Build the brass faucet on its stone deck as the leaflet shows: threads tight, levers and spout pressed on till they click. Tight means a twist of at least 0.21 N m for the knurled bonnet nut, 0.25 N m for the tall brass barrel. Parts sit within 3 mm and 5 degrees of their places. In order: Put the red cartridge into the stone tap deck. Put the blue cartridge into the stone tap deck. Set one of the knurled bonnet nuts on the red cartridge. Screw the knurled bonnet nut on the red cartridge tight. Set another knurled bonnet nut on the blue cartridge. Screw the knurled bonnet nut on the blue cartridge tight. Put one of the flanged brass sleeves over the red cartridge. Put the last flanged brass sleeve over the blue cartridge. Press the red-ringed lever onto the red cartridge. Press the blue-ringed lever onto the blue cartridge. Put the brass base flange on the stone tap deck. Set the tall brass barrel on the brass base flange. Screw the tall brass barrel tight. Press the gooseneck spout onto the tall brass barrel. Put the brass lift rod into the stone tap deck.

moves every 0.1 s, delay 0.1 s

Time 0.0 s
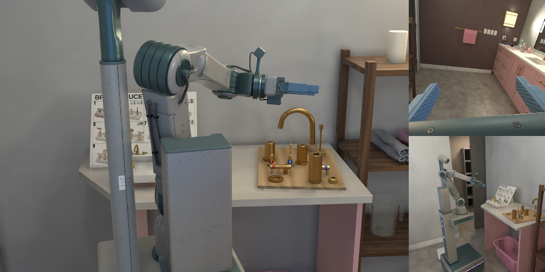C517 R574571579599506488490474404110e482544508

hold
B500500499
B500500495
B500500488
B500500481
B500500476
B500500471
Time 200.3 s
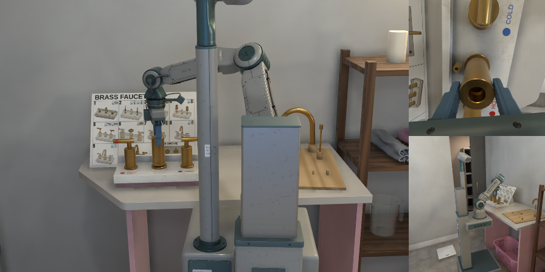C517 R456641689499600501515501401045e537565658

hold
hold
R500500500
hold
hold
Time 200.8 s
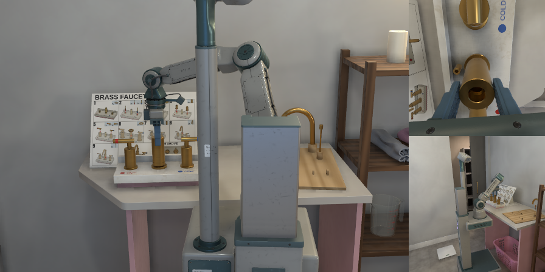C517 R456641689499600501511501401045e537564657

hold
R500500500500500500510
hold
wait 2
R500500500500499500500
R500502500500489500500
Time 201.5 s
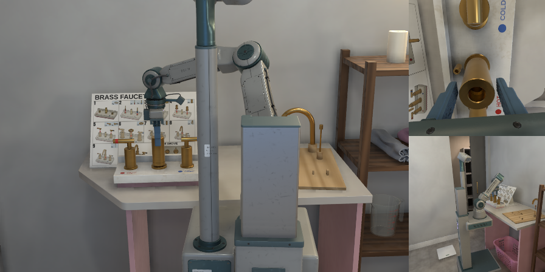C517 R456641689499600501511501401055e537564657

R500504500500475500500
R501504500500461500500
R500501500500451500500e508516514
R500500500500447500500
R500500500500446500500
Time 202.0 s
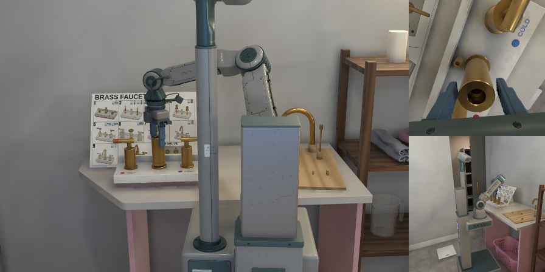C517 R456642689499600500567501426055e539571663

R500500500500446500500e507518514
R500500500500446500500
R500500500500446500500
R500500499501445500500e504518511
R500500500501445500500
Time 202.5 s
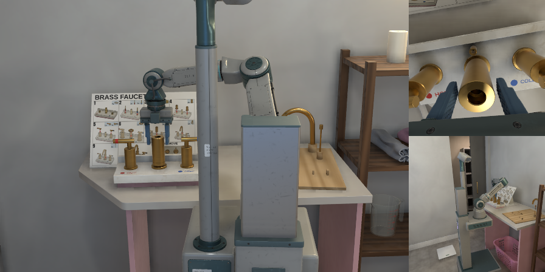C517 R456642689500600500599500516055e542580670

R500500501500446500500
R500500500500446500500e502518510
R500500499500446500500
R501500500500446500500
R500500500500445500500e500516508
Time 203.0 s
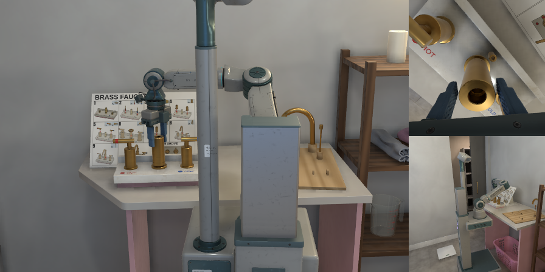C517 R456643689499600501539500592055e543589675

R500500500500445500500
R500500500500446500500e499516507
R500500500500446500500
R500500500501446500500e498515506
R500500500501445500500
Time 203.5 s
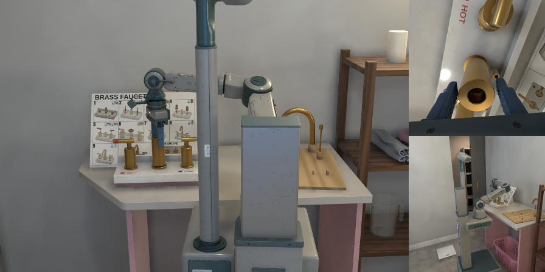C517 R456642689499600500444499583055e543597678

R500500500500445499500
R500500500500446499500e499501500
R500500500500446500500
R501499499500446500500e500500500
R500500500500445500500e500497499
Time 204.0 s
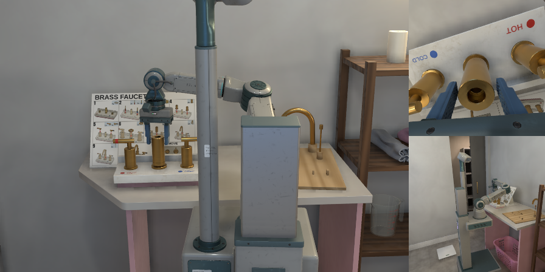C517 R456643689499600500400499497055e542600679

R500500500501445500500
R500500500501447500500
R500500500500457499500
R500500500500471499500
R500500500500484500500
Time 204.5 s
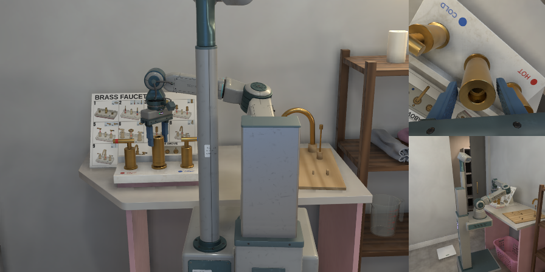C517 R456642689500600501440500420055e542601680

hold
hold
R500500499500501500480
hold
hold
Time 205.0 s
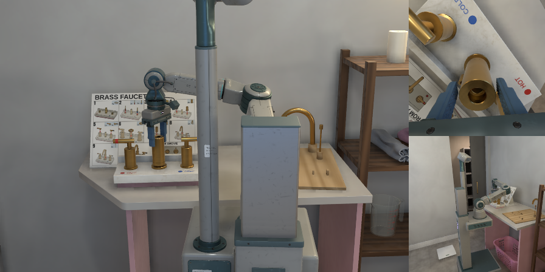C517 R456643689499600501447500415045e542601680

hold
R500500500500501500500
R500500500500511500500e501500500
R500500500500525500500
R500500500500539500500e501493498
R500500500500550500500
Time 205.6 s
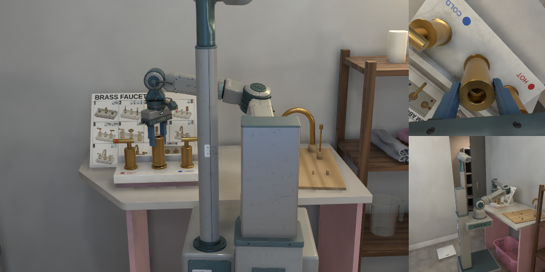C517 R456643689500600501428500431045e542600679

R500500500500555500500
R500500500500556500500e502487495
R500500500500556500500
R500500500500556501500
R500500500500556501500e502485493
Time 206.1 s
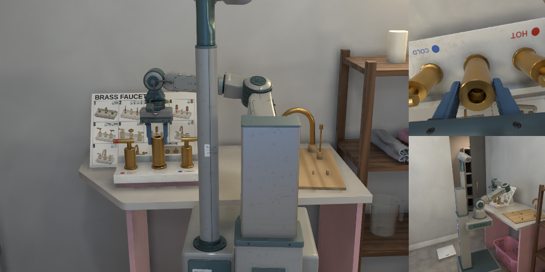C517 R456643689500600501403500524045e543592676

R500500500500556501500
R500500500500556501500
R500500500500556500500e500485492
R500500500500556500500
R500501500500556500500
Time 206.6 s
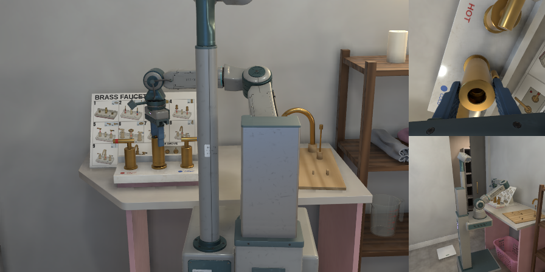C517 R456643689500600500471500596045e542584672

R500501500500556500500e498483490
R500501500500556500500
R500501500500555500500
R500501500500556500500
R500501500500556500500e494484488
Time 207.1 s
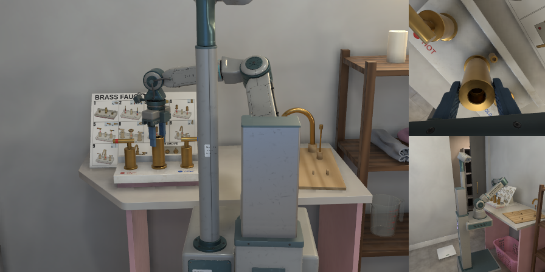C517 R456643689499600501567500575045e541573665

R500501500500556500500
R500501500500556500500
R500501500500556500500
R500501500500556500500e492486487
R501501500500556500500
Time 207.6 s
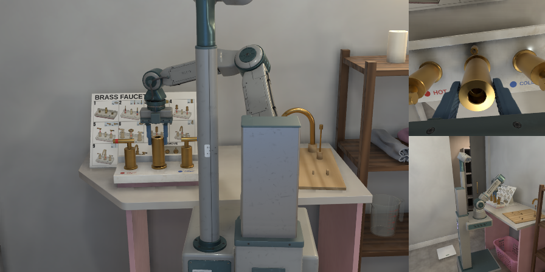C517 R456643689500600501598501481045e537565658

R501501500500556500500
R501501500500556500500
R501501500500556500500
R501501500500555500500
R501501500500544500500
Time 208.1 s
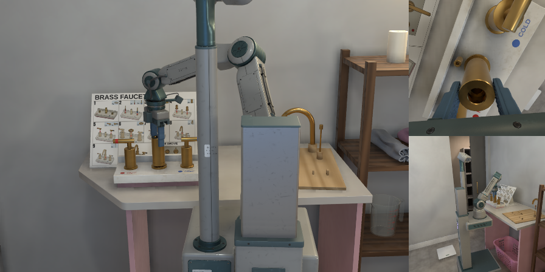C517 R456643689499600501534501406045e531558650

R501501500500529500500
R501501500500515500500
hold
R501501500500501500500
hold
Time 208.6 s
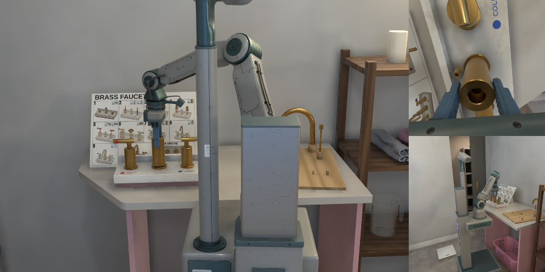C517 R456643689499600501496501400045e529556648

R500500500
hold
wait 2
R500500500500500500510
hold
hold
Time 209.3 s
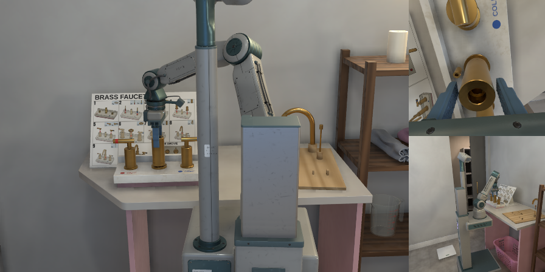C517 R456643689499600501496501400055e529556648

R501500500500490500500
R501501500500477500500
R501501500500464500500
R500500500500453500500
R500500500500447500500
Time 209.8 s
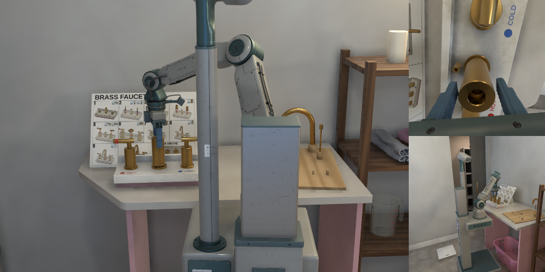C517 R456643689499600500544501410055e532559651

R500500500500446500500
R500500500500446500500
R500500500500446500500e511515516
R500500500501446500500
R500500501501446500500
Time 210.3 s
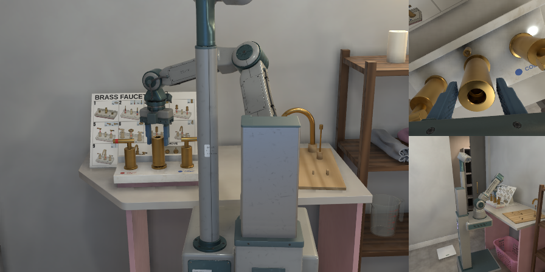C517 R456643689500600501599500488055e537566659

R500500500500445500500
R500500500500445500500
R500500500500446500500e508519515
R500500499500446500500
R500500500500446500500
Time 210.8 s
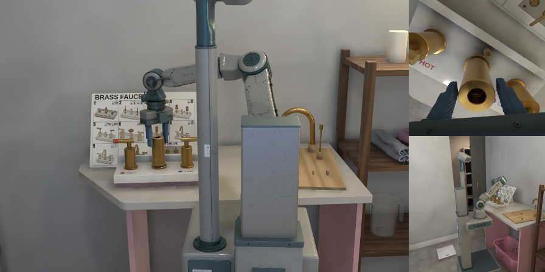C517 R456643689500600501564500577055e541575666

R500500500500446500500
R500500500500446500500
R500500500500446500500e504520512
R500500500500446500500
R500500500500446500500
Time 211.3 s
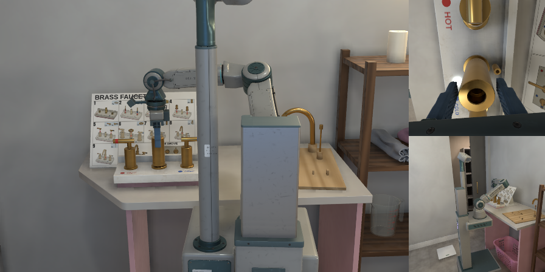C517 R456643689499600501470499595055e543584672

R500500500500446500500
R500500500500445499500e499518509
R500500500500445499500
R500500500500446500500
R501500500500446500500
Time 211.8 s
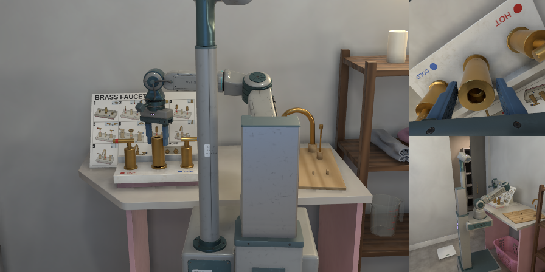C517 R456643689500600500403500526055e543593676

R501500500500446500500e500516506
R500500500500446500500
R500500500500446500500
R500499499501454500500e498510504
R500500499501468500500
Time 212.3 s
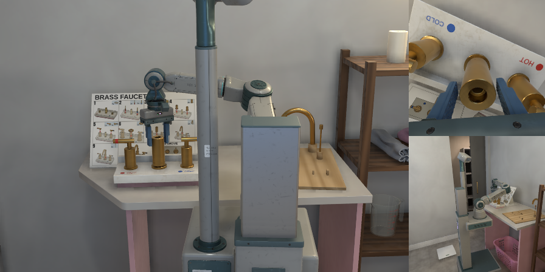C517 R456643689499600500423500436055e543600679

R499500500500482500500
R500500500
hold
R500500500500500500481
R500500500
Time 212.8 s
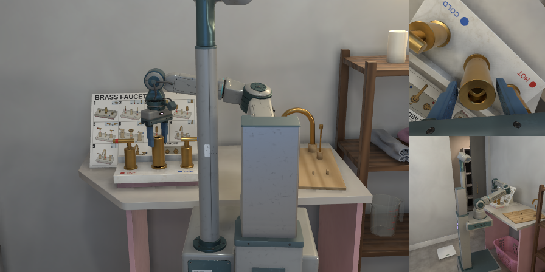C517 R456643689499600500435500424053e542601679

hold
hold
hold
R501500500500509500500
R501500500500522500500
R501500500500537500500e501493498
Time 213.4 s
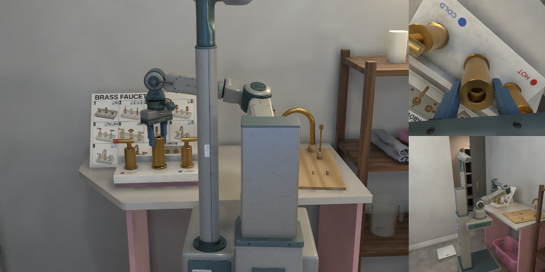C517 R456643689499600500424500435044e542599679

R500500500500548500500
R500500500500554500500
R500501500500556500500e501488495
R500501500500556500500
R500501500500556500500
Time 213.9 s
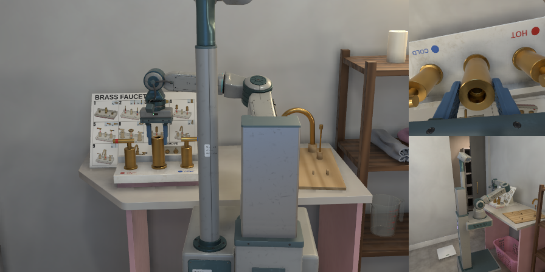C517 R456643689500600501403500525044e543593677

R500501500500556500500
R500501500500556500500e501486493
R500501500500556500500
R500501500500556500500
R500501500500556500500
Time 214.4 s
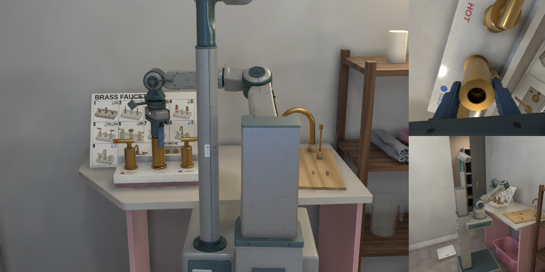C517 R456643689500600501471499596044e543584672

R500501500500556500500e498484490
R500501500500556500490
R500501500500556500500
R500501500500556500500
R500501500500556500500e495484489
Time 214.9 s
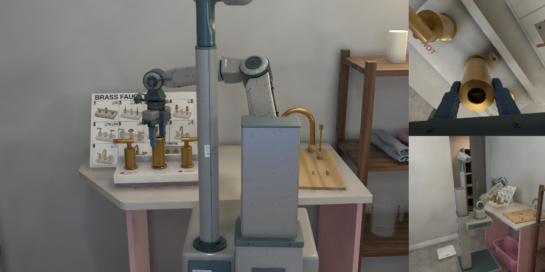C517 R456643689500600500568500574044e541574666

R500501500500556500500
R500501501500556500500
R500501501500556500500
R500502501500556500500
R501502501500556500500e491486487
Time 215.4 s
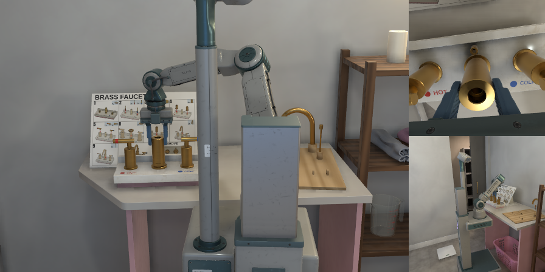C517 R456643689499600500598501480044e537565658

R501502501500556500500
R501502501500556500500
R501502501500556499500
R501502500500556499500
R501502500500556499500e490491487
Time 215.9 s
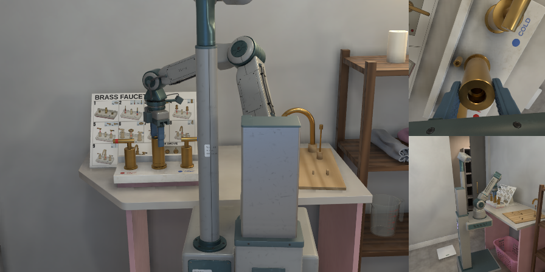C517 R456643689499600500533501406044e531558650

R501502500500547499500
R501502500500532499500
R501502500500518499500
hold
hold
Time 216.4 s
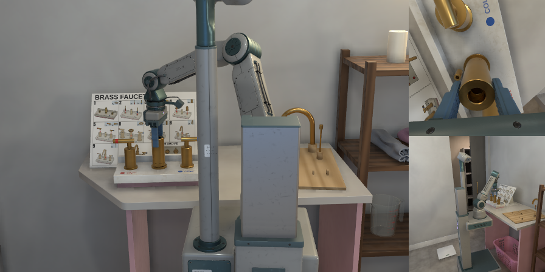C517 R456643689499600501481501402044e529556647

R500500500500500500500
hold
hold
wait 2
R500500500500499500511
hold
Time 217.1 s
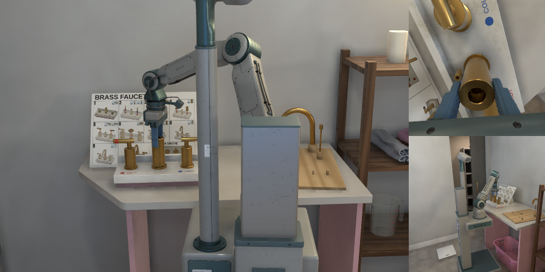C517 R456643689499600501481501402046e529556647

R500500500500500500500
hold
R501500500500493500500
R501501500500480499500
R501502500500466499500
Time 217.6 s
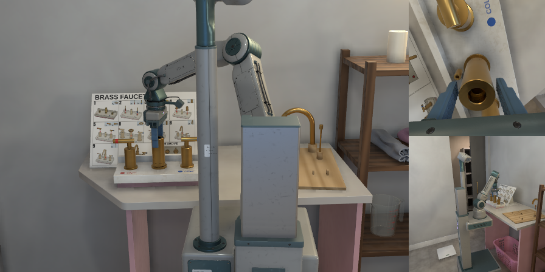C517 R456643689499600501494501400055e529556648

R501501500500454500500
R501500500500447500500
R500500500500445500500
R499500500500444500500
R500500500500444500500e512515517
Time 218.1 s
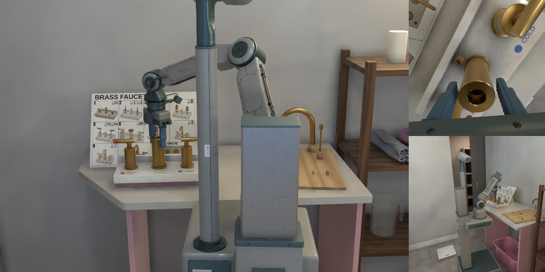C517 R456643689500600501577501436055e534562654

R501500500500444500500
R500500500500444500500
R500500500500444500500
R500499500500445500500
R500500500500445500500
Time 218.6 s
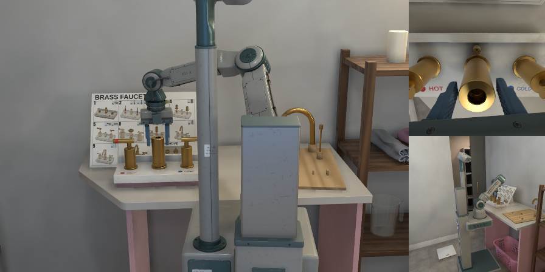C517 R456643689500600500594500533055e539570663

R500500500500444500500e508520515
R500500500500444500500
R501500500500445500500
R500500499500444500500
R500500500500444500500
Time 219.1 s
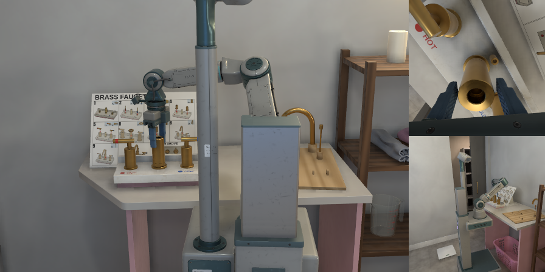C517 R456643689500600501521499598055e542579669

R500500501500444500500e503520512
R500500500500445500500
R500500500500445500500
R500500500500444500500
R500500500500444500500e500519509
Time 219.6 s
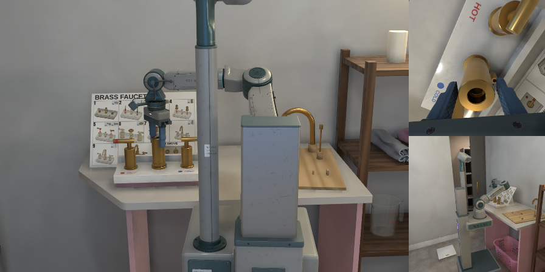C517 R456643689499600501427499568055e543588675

R500500500500444500500
R500500500500444500500
R500500499501444500500
R500500500501444499500e498516506
R500500500500445499500
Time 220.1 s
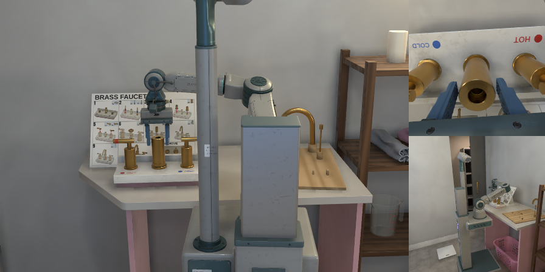C517 R456643689499600501404500472055e543597678

R500500500500451500500
R500500500500464500500
R500499500500479500500
R500500500500491500500
hold
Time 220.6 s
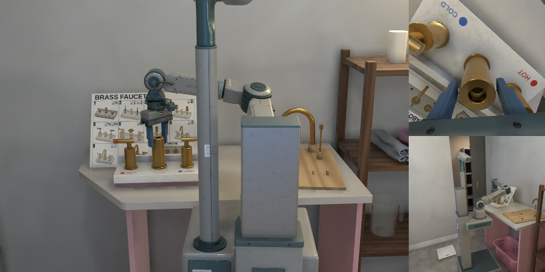C517 R456643689499600500434500425055e542601679

hold
R500500500500501500481
hold
hold
hold
R500500500500506499500
